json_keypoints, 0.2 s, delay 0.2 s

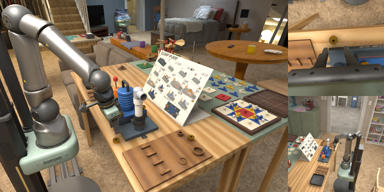R 282 -242 72, 16 1 -99, -3 100 1, 41. Base. Camera 105 -837 542, 42 78 -47, 88 -48 -1
{"arm": {"points": [262.9, -244.0, 190.4, 282.9, -272.8, 71.7, 281.1, -211.8, 72.2]}, "base": [0.0, 0.0, 0.000]}

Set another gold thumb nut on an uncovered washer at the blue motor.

{"arm": {"points": [258.0, -249.6, 167.7, 276.6, -279.7, 49.1, 276.5, -218.7, 49.3]}, "base": [0.0, 0.2, 0.000]}
